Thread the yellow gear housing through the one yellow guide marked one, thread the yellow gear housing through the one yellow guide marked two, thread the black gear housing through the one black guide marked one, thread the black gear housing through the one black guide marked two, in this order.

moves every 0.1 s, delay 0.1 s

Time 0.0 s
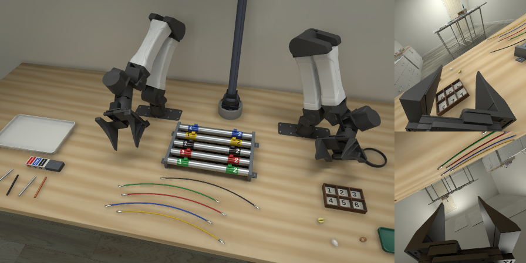C546 R439664393501533406594467489075 L601662381451518415442567547075

hold
R499495498499500501500 L498497498497502496500
R496486494497500502500 L495494494495504489500
R493473489494500503500 L489494490493507484500
R491461484492500504500 L484495487492510480500
R491453482490500505500 L479497484492513478500
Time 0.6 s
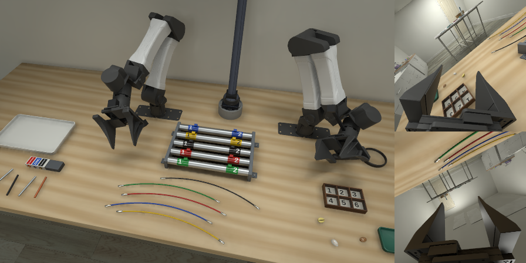C546 R438660391500530405594469490075 L597662380448519417451573547075

R492450483490500506500 L475499481492516476500
R493449485490500506500 L469500481491519476500
R493449488490500505500 L465499482489521476460
R494450490490500505500 L462498482488523475460
R497451491491500505500 L463497481486524475460
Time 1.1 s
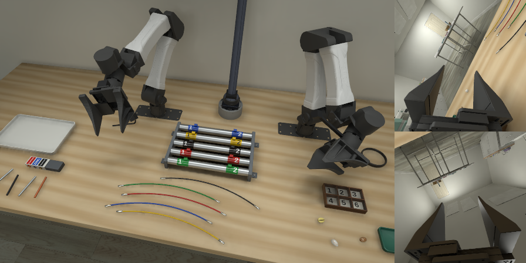C546 R434634384498513401597477495075 L581661371434531432502592539056

R497450492491500505500 L465497481485525477473
R495449493490500505500 L465498483484526478500
R497451495491500505500 L465498484484526479500
R498452496491500505500 L464496485483527479500
R498458498492500505500 L465498484483527480500
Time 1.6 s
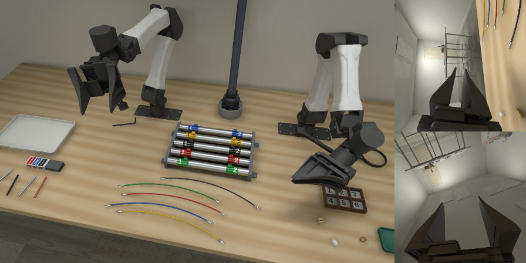C546 R432613381498498400599484498075 L565659363424541450544590506018

R500469499494500504500 L465500483481528482500
R500481499 L465503482480528483500
R499489500498500501500 L464504483480529483500
R499495500 L465506484480529484500
L465509484481530486500
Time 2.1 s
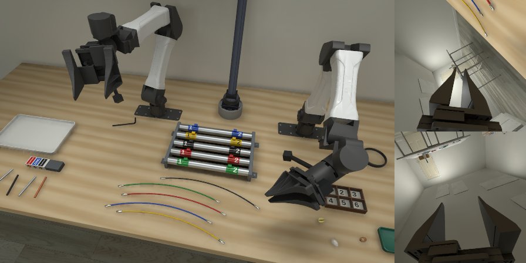C546 R432601380498490401599488499075 L547660354420552471559567455018

L467513485481530487500
L467515485481530487500
L468517487481530488500
L468519486481531489500
L470522487481531490500
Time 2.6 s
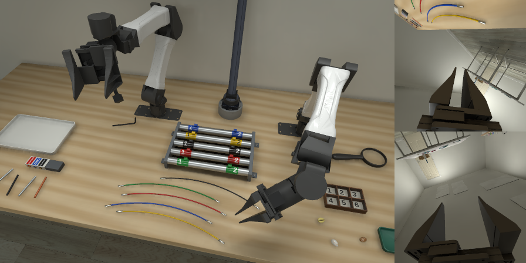C546 R432601380498490401599488499075 L531665346422562490536532413018

L472523489483529492500
L473523491484528493500
L475523492485527493500
L476523492485527494500
L477524493486526494500
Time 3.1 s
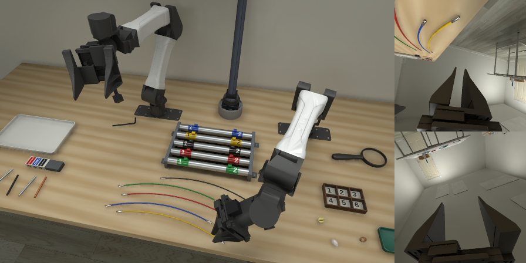C546 R432601380498490401599488499075 L515674339429570507488498401018

L479523494488524495500
L482521495490521496500
L487519496493517496500
L491516498495513497500
L495513500497508497500
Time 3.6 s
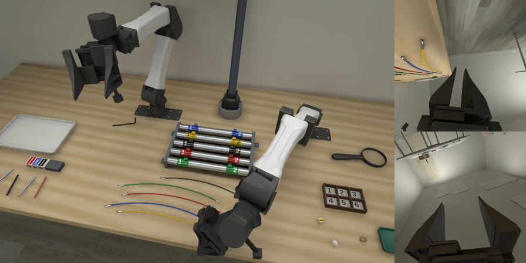C546 R432601380498490401599488499075 L506680336435575514458481411018

hold
L500508502500503498500
hold
L500508503
hold
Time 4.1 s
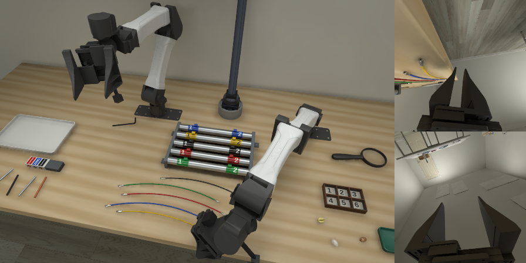C546 R432601380498490401599488499075 L505682335437576516453478415018

hold
hold
hold
hold
hold
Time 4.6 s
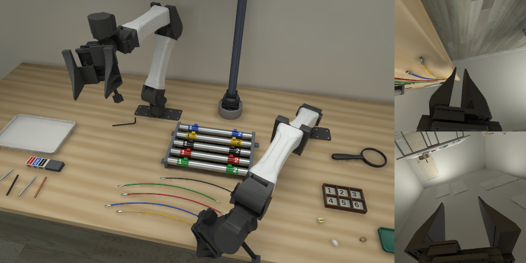C546 R432601380498490401599488499075 L505683335438576517453480414018

hold
hold
hold
hold
hold
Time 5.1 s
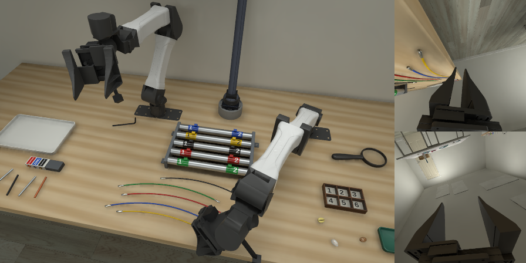C546 R432601380498490401599488499075 L505683335438576516453480414018

hold
hold
hold
hold
hold
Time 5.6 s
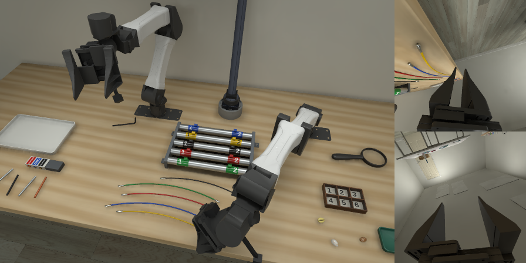C546 R432601380498490401599488499075 L505683335438576516453480414018

hold
hold
hold
hold
hold
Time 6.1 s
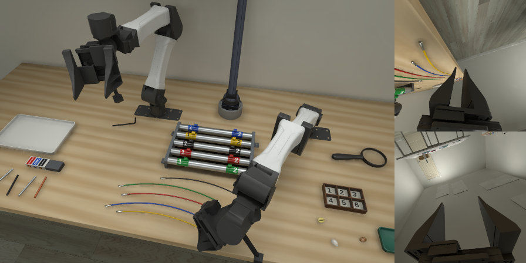C546 R432601380498490401599488499075 L505683335437576516453479414018

L499494502497502500500
L497486501494501502500
L499480503492502503500
L500475502490503503500
L500475502491502503500
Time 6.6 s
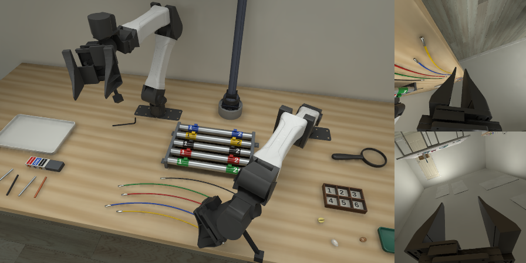C546 R432601380498490401599488499075 L504682334436576512454474415018

L500479502494501502500
L500486503497501501500
hold
L503497507
hold
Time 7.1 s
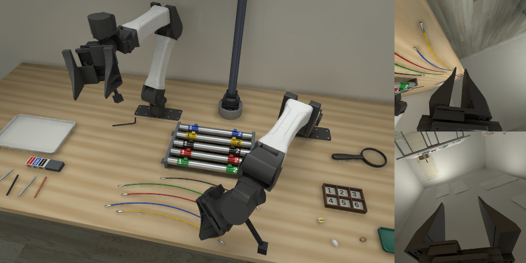C546 R432601380498490401599488499075 L503674333432573505455463419018

hold
hold
hold
hold
hold
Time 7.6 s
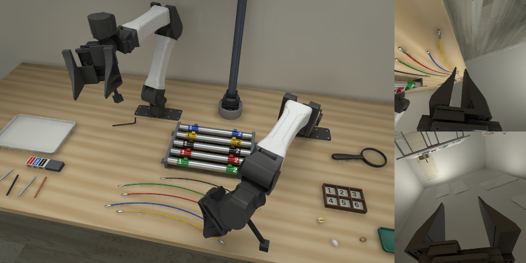C546 R432601380498490401599488499075 L503674333432573505455464419018

hold
hold
hold
hold
hold
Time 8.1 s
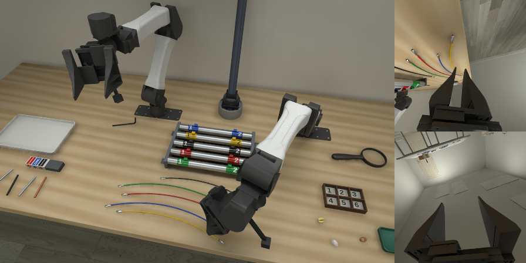C546 R432601380498490401599488499075 L503675333432573506454464418018

hold
hold
hold
hold
hold
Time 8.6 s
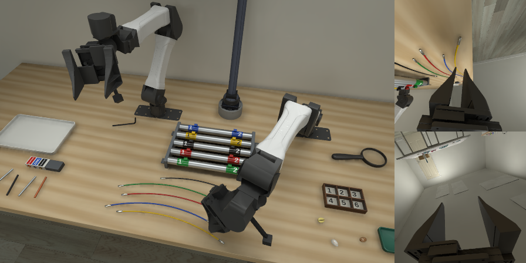C546 R432601380498490401599488499075 L504675334433574507454465418018

hold
L495508507501499497500
L488519510503497496500
L483524512503497496500
L483528512503498496500
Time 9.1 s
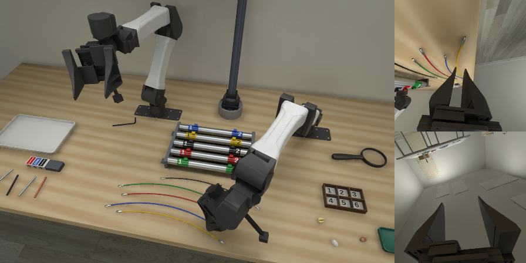C546 R432601380498490401599488499075 L502678336434575507455468417018

L488531511
L494531508
L498527505
L500522503
L500520502
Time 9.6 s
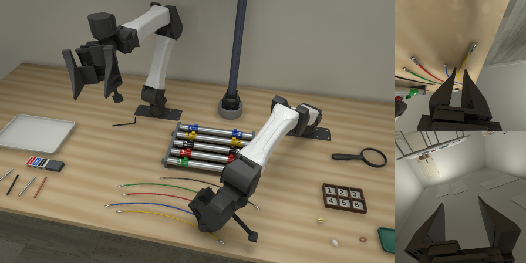C546 R432601380498490401599488499075 L496686339436577507456471415018

L500524503501499499493
L500524503
L500524502501500498500
hold
L500523502501501498489
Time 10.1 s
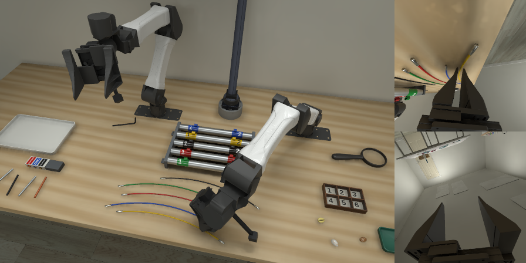C546 R432601380498490401599488499075 L496687339435576506457470415011

hold
L500523502
hold
hold
hold
hold
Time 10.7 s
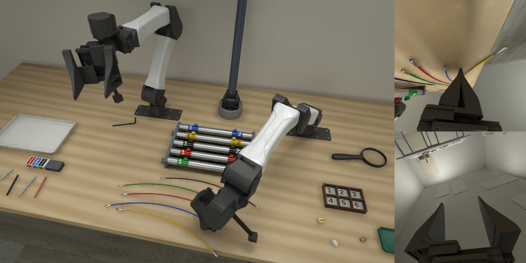C546 R432601380498490401599488499075 L496687339435576506457470415000

hold
L500506501501500498500
L500493498500500499522
L496489492498499500500
L490493486496498501500
L490498484496498501500
L491498486496498501500
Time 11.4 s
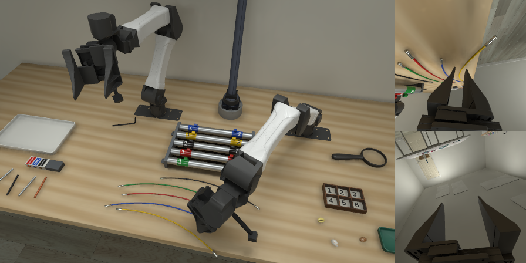C546 R432601380498490401599488499075 L495683336434575503458467415022

L494500492497499501500
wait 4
L499503500
hold
hold
L500509502501500499500
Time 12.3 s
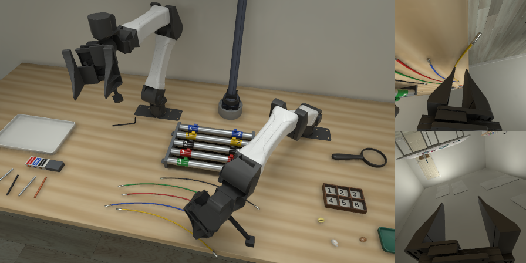C546 R432601380498490401599488499075 L493682333432574499460462417022

L500515504502500499500
L501518504
L500515504
L498511504501501500500
L499512503
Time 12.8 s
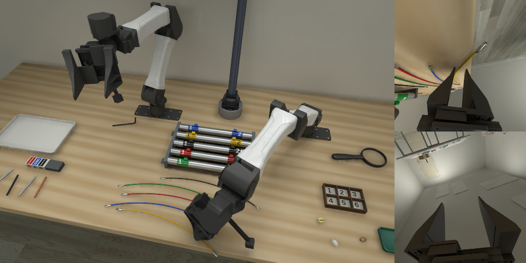C546 R432601380498490401599488499075 L493686333433574500460464416022

L499515503
L498518503
L499523503
L499527504501501499491
L499528504
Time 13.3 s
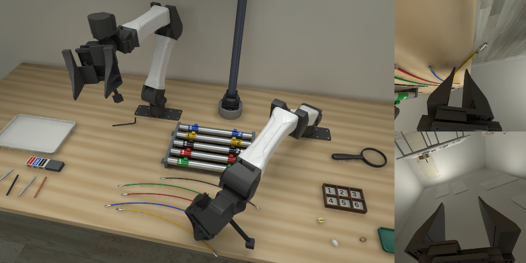C546 R432601380498490401599488499075 L493686333432573500460463416022

hold
hold
L499526503501500497487
hold
hold
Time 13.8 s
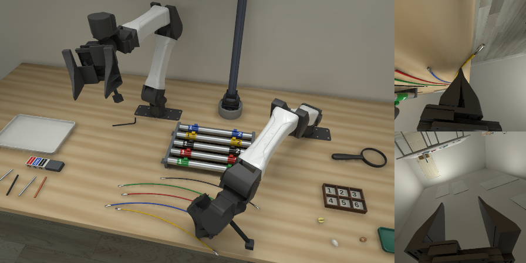C546 R432601380498490401599488499075 L492686333431572500460462416000

hold
hold
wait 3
L500509503501499498500
L499495502501498499500
L494492500500496499500
